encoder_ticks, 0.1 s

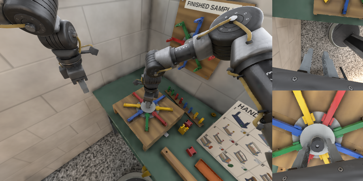R joints 107 4 -127 95 -53 14 -74, 518 -73 136, 0 0 -100, 97 -26 0, 40. L joints 130 31 -113 120 -71 28 118, 451 213 337, 0 0 -100, -86 -51 0, 24. Torso joints 819. Base. Head 0 47. Camera 130 0 665, 68 0 -73, 0 -100 0
3266,2089,603,3134,1444,2203,1203,40,3526,2395,759,3411,1235,2372,3389,24,819,0,0,2048,2047,2584

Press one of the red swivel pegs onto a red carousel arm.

3269,2085,595,3135,1455,2205,883,40,3526,2396,758,3411,1235,2372,3389,24,819,0,0,2048,2048,2584
